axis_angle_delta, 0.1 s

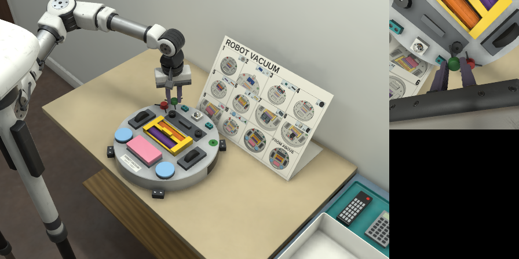R 598 -344 921, 0 0 -100, -51 86 0, 23. Base. Camera -394 -817 1906, 65 26 -72, 37 -93 0

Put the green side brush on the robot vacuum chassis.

position: -2.3 -4.7 0.0; rotation: -0.10 -0.06 0.99 1.5; gripper: 1.2
base: 0.0 0.0 0.0
